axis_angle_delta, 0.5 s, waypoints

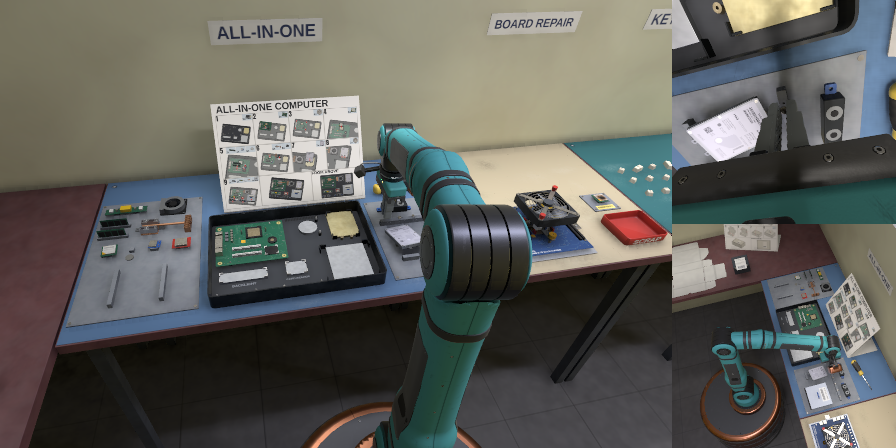R 612 -18 43, 0 0 -100, 99 14 0, 8. Camera -293 213 786, 75 -8 -65, -7 -100 3

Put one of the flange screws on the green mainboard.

position: 0.2 8.8 3.9; rotation: -0.84 0.02 0.54 0.5; gripper: 0.5
